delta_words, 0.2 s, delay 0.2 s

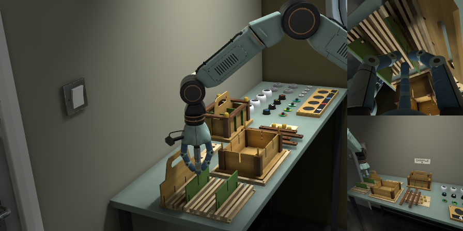R 24 670 1325, 0 100 0, 0 0 100, 16, tips 0 -16 147, 14 8 147, -14 8 146. Base. Camera 772, -3 35 94, 100 8 0

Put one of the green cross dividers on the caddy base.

R down 6 tipaway 0t500500500i500501500m500499500
